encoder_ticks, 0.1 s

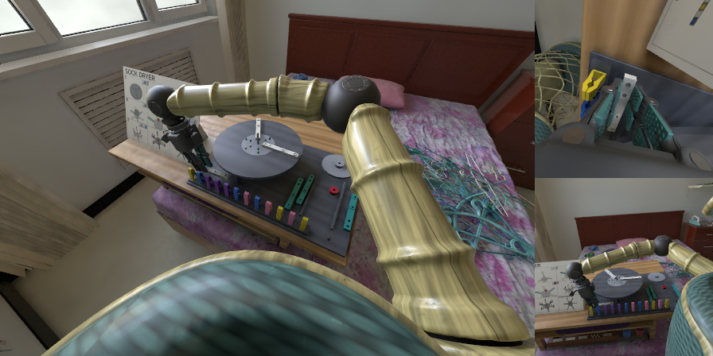R joints 103 -22 86 82 107 96 15, 460 423 58, -1 -24 -97, 100 -5 0, 17. Torso joints 479. Camera 122 29 523, 60 25 -76, 38 -93 0
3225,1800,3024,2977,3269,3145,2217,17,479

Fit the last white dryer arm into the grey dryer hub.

3228,1795,3026,2968,3270,3148,2214,0,479
